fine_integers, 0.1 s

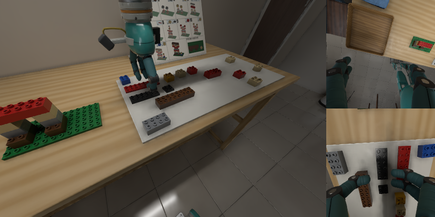R 416 -187 819, 0 0 -100, 98 -20 0, 40, tips 0 -29 130, 12 28 131, -12 28 131. L 441 400 1124, 0 0 -100, 0 -100 0, 126, tips 0 75 145, 12 -74 147, -12 -74 147. Base. Head -39 46. Camera 169 -51 998, 54 -44 -72, -63 -78 0
41633,-18665,81937,24273,19879,-26,4016,0,-2912,12993,1152,2814,13067,-1151,2815,13053,44066,40006,112422,31412,8,64,12610,0,7514,14544,1152,-7404,14655,-1151,-7404,14655,0,0,0,-6794,7983

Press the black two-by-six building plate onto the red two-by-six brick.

42229,-18247,81437,24359,19773,-26,4017,0,-2890,12990,1152,2853,13066,-1152,2852,13051,44081,40021,112413,31409,9,63,12610,0,7514,14544,1152,-7404,14656,-1151,-7404,14656,1,1,0,-6772,7975
